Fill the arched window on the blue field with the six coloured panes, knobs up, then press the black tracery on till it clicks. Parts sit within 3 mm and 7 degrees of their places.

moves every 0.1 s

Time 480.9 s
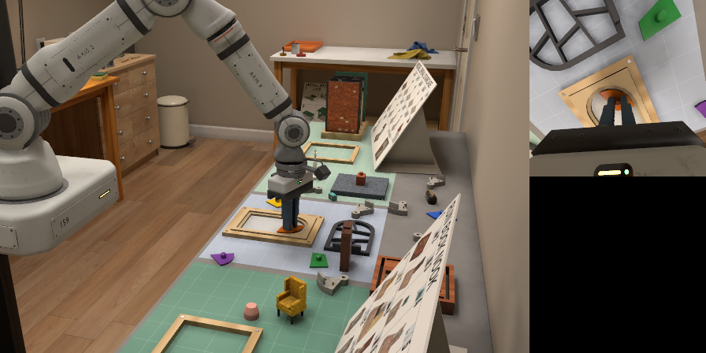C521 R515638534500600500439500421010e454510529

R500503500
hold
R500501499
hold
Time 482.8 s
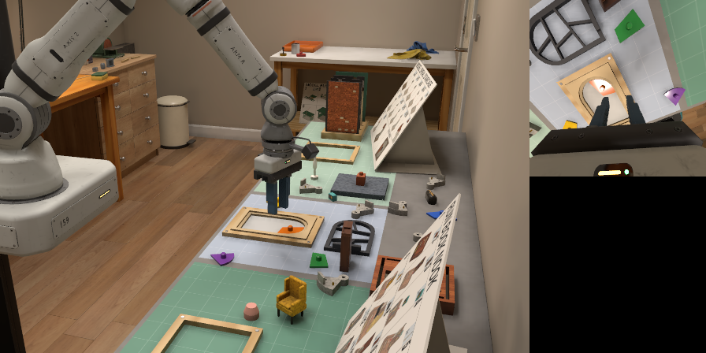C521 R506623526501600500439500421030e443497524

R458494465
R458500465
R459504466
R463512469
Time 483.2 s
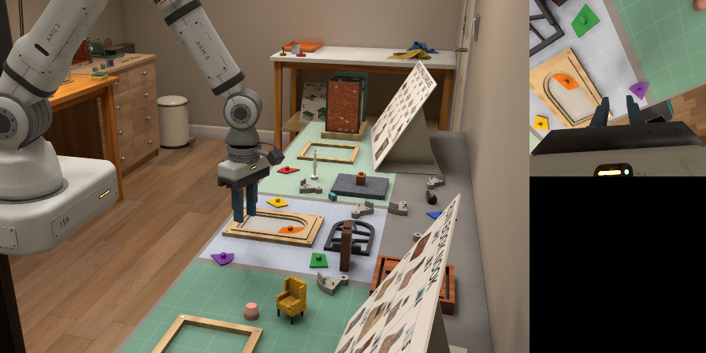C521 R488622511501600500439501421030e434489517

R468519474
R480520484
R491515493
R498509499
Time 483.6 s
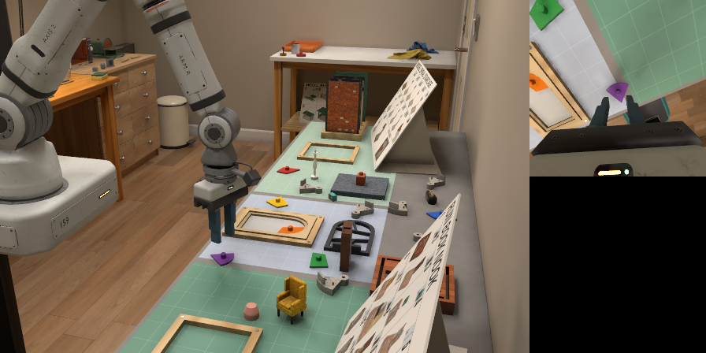C521 R479630504500600500439500421030e435490512

R500504500
hold
hold
R500505500
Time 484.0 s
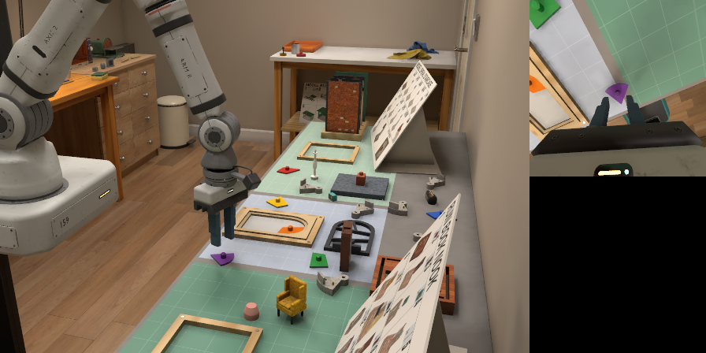C521 R479631504500600500439500421030e435491512

R500510499
R500514499
R500515500500499500495
R500513500
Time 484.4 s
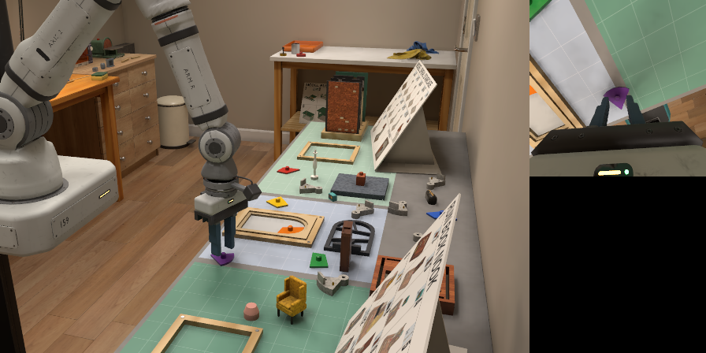C521 R479637504500600500439500420028e439494511

R500511500500500500500
R500508500
R500505500
hold
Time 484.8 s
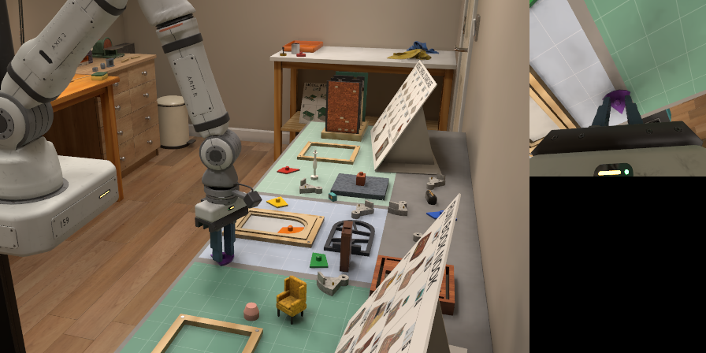C521 R479640504500600500439500421025e442497510

hold
R500500500500500500475
hold
hold
hold
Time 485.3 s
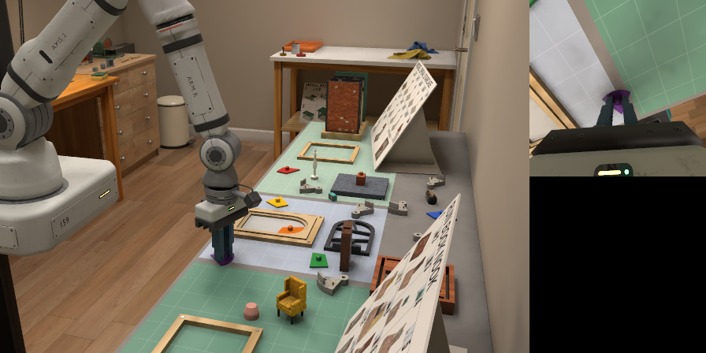C521 R479640504500600500439500421012e442497510

hold
hold
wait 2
R500492500
R501483501500498500500
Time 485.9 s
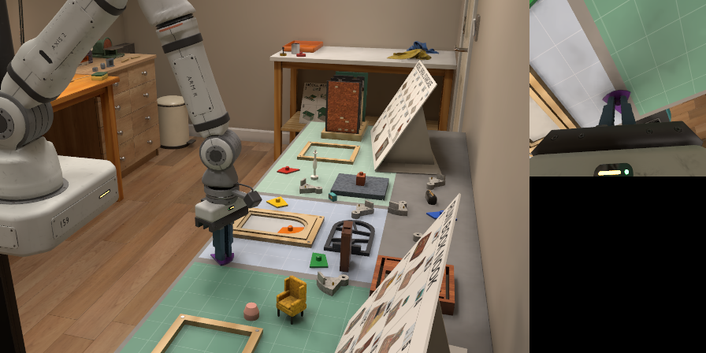C521 R479639504500600500439500421010e441496510

R504470505500491500500
R510462511500484500500
R521463521500479500500
R530472530500477501500
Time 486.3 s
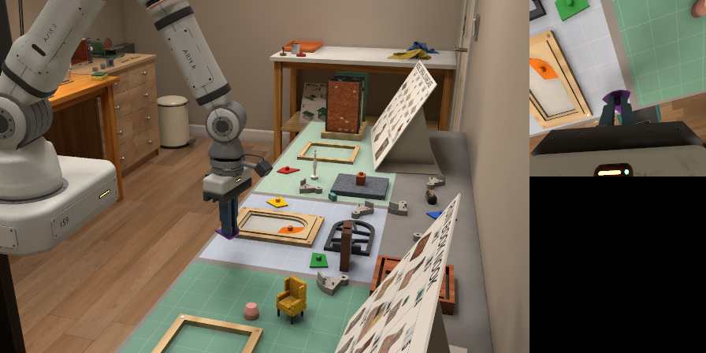C521 R482627507500600500453500412010e433489515

R536484537500476501500
R539492540501476500500
R539498540501476500500
R540502540501476500500
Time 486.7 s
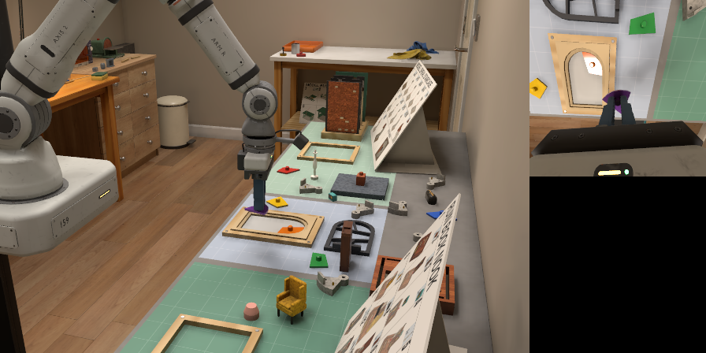C521 R500620525499600500491500400010e439493524

R539509540500476500500
R536516538500477499500
R528526530501478499500
R520533520501480499500
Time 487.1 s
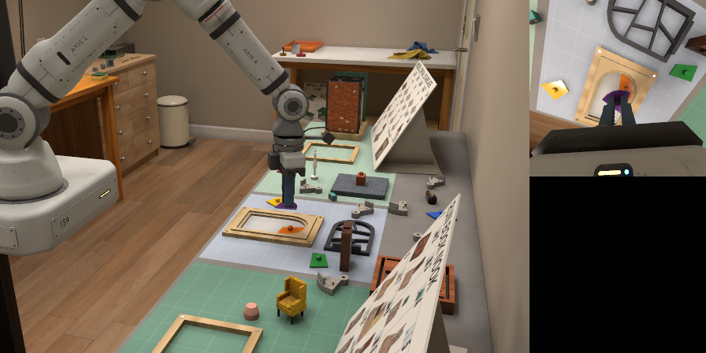C521 R515627540499600500525500403010e449504532

R510530509501486499500
R503520503500493500500
R500509500
R499504500
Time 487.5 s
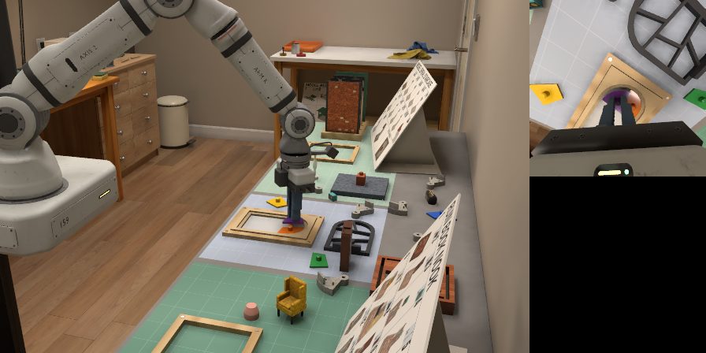C521 R517636543499600500538500407010e455511534

hold
R499500499
hold
hold
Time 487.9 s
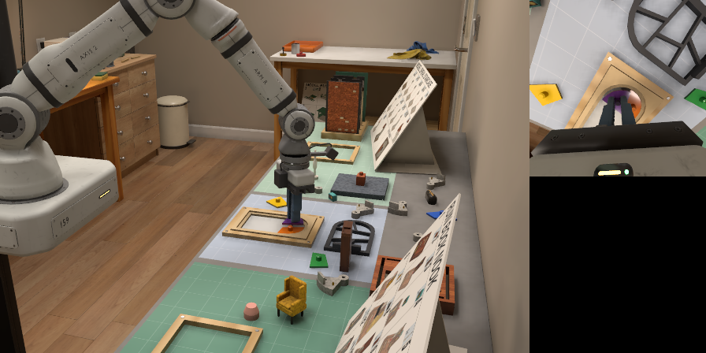C521 R517637542499600500537500407010e455511534

R500500500
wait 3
R500501500
R500502501
hold
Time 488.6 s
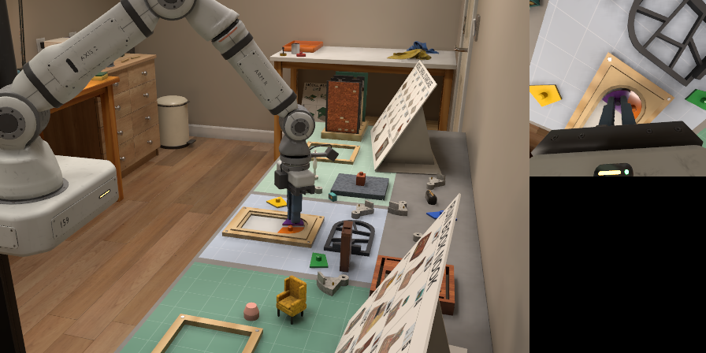C521 R517637543499600500537500407010e455511534

R499502500
R499503500
R500504500
R500503500
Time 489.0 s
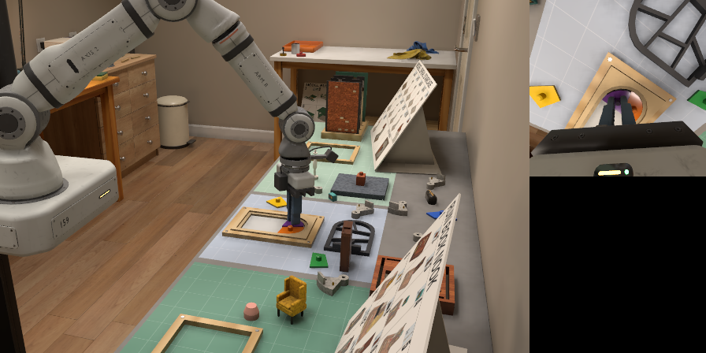C521 R517638543499600500537500407010e455512534

R501502499
R501501499
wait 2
R500500500500500500511
hold
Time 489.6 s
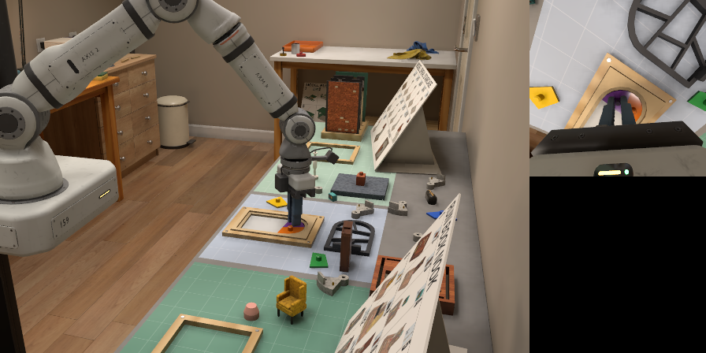C521 R518639542499600500537500407010e456513534

hold
hold
R500499500
R500494500
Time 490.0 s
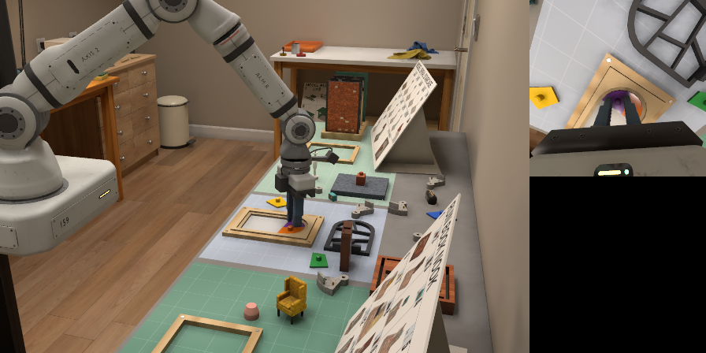C521 R518639542499600500537500407021e456513534

R499488502
R497480508
R495476517500500500509
R492480531
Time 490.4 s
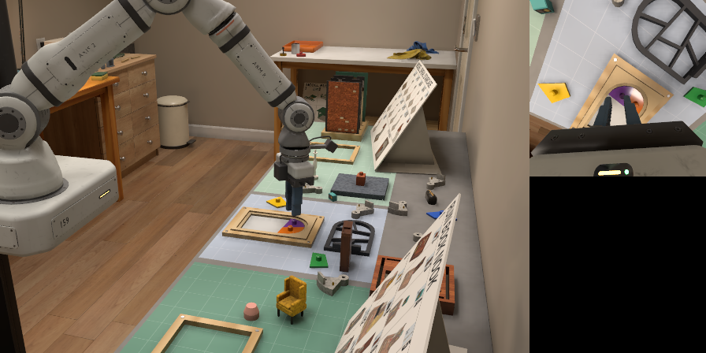C521 R517632546500600500537500407021e452508535

R489488542
R488495547
R488499546
R488501543
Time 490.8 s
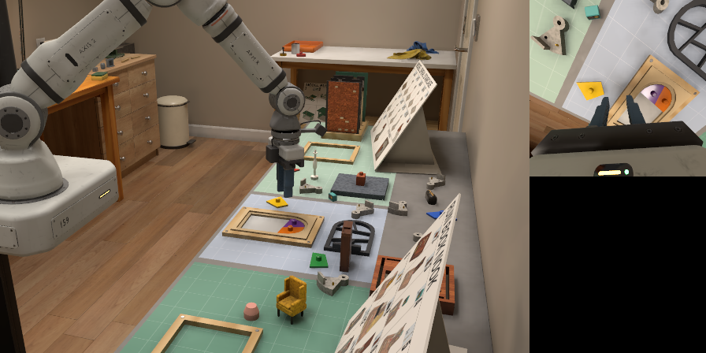C521 R512629564499600499537500407030e448506545

R490503538
R493505526
R496506513
R498504505501500499500
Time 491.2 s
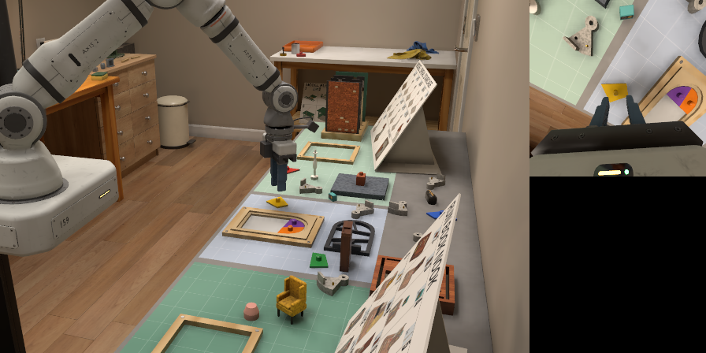C521 R509630576499600499537500407030e447508551

R499502502
hold
hold
hold
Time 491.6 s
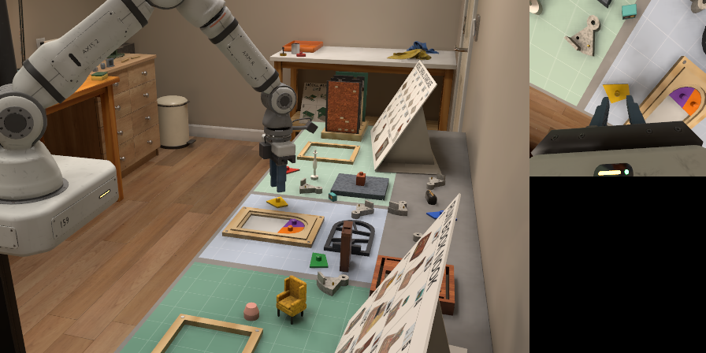C521 R508631577500600500537500407030e447508552

R500505500
R500509501
R500513501
R500513501500500500495
